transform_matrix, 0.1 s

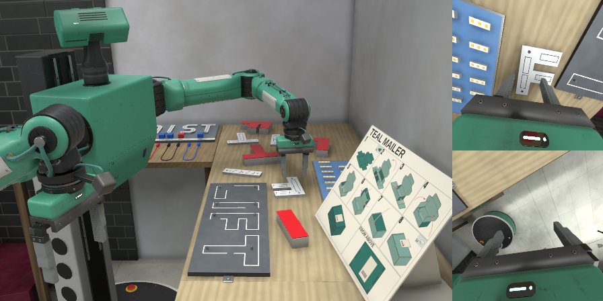R 405 -563 222, 0 0 -100, 0 -100 0, 110. L 589 243 59, 0 0 -100, -92 -40 0, 56. Base. Camera 862 -1034 606, -35 87 -34, 93 35 -4
right matrix: 1.000 0.000 -0.001 0.405 0.000 -1.000 0.001 -0.563 -0.001 -0.001 -1.000 0.222; gripper: 0.110
left matrix: 0.395 -0.919 0.002 0.589 -0.919 -0.395 0.002 0.243 -0.001 -0.003 -1.000 0.059; gripper: 0.056
base: 0.000 0.000 0.000

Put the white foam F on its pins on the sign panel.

right matrix: 1.000 0.000 -0.001 0.405 0.000 -1.000 0.000 -0.563 -0.001 0.000 -1.000 0.222
left matrix: 0.395 -0.919 0.000 0.580 -0.919 -0.395 0.004 0.274 -0.003 -0.002 -1.000 0.055
